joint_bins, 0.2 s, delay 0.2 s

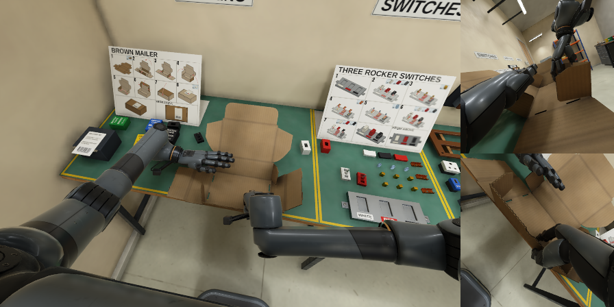R joints 44 41 -92 116 15 -73 88, 389 -8 849, -18 -8 -98, 96 21 -19, 38, tips 26 57 116, 29 105 124, 6 119 122, -18 107 121. L joints 30 27 -17 47 110 -87 -92, 522 153 845, -16 -62 -77, -16 79 -60, 28, tips 58 -103 74, 33 -143 97, 6 -153 102, -22 -144 97. Torso joints 767. Base. Head 10 52. Camera 120 13 1515, 61 11 -79, 17 -98 0

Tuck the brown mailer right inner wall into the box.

128 128 128 128 128 128 128 37 128 126 129 128 128 128 128 128 128 128 128 128 127 128 128 129 128 128 128 76 128 128 128 128 128 128 128 128 128 128 128 128 128 128 128 128 128 128
